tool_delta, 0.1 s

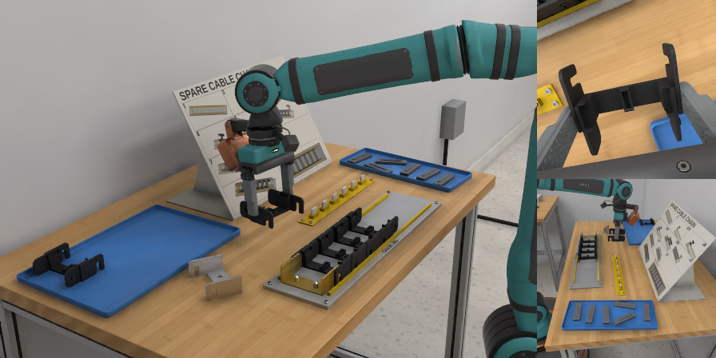R -5 566 1300, 7 99 -7, -67 -1 -75, 93. Camera 1504, -1 37 93, 100 2 0

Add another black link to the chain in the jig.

R535441502496500552490
